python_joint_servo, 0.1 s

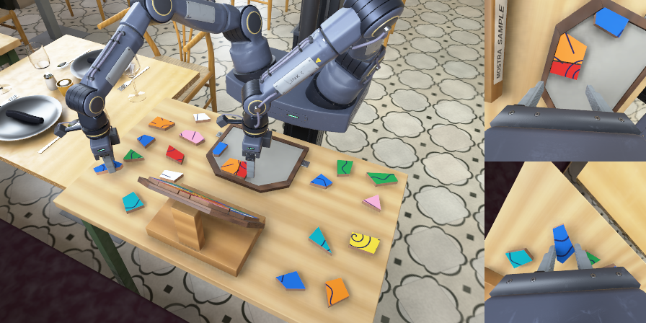R joints 10 60 2 52 -24 67 41, 637 -306 54, 0 0 -100, -65 -76 0, 37. L joints -9 46 17 105 -44 47 -14, 429 49 56, 0 0 -100, -95 -32 0, 84. Torso joints 487. Base. Camera 1048 374 789, -60 -35 -72, -50 87 -1
right.servo_j([0.168, 1.041, 0.032, 0.909, -0.414, 1.167, 0.720])
right.gripper.move(0.037)
left.servo_j([-0.159, 0.808, 0.299, 1.835, -0.767, 0.824, -0.249])
left.gripper.move(0.084)
torso.move(0.487)
base.move(0.000, 0.000, 0.000)

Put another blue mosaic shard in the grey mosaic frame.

right.servo_j([0.134, 0.953, 0.074, 1.117, -0.471, 1.087, 0.539])
right.gripper.move(0.027)
left.servo_j([-0.125, 0.675, 0.210, 1.988, -0.727, 0.735, -0.024])
